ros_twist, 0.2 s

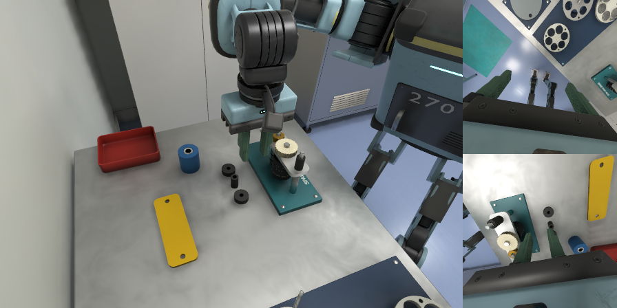R 509 -264 111, 1 0 -100, 87 -50 1, 30. L 483 130 216, 0 0 -100, 0 -100 0, 110. Base. Camera 837 -53 491, -55 -44 -71, -63 77 1

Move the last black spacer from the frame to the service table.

right_twist: {linear: {x: -0.076, y: 0.149, z: 0.137}, angular: {x: 0.00, y: 0.00, z: 0.00}}
right_gripper: {position: 0.030}
left_twist: {linear: {x: 0.000, y: 0.000, z: 0.000}, angular: {x: 0.00, y: 0.00, z: 0.00}}
left_gripper: {position: 0.110}
cmd_vel: {linear: {x: 0.000, y: 0.000}, angular: {z: 0.00}}
